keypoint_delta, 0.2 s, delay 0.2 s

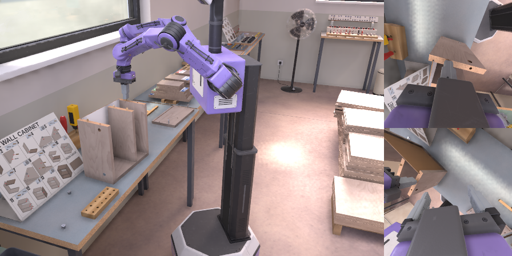R -357 490 1748, -11 91 -40, -45 32 84, 94. L -316 558 1566, -1 100 0, 95 1 -32, 0. Base. Camera 1663, 0 42 91, 100 -1 0

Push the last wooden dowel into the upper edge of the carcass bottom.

R498501500501499500501499500 L499510500506500499497501502 B500500500
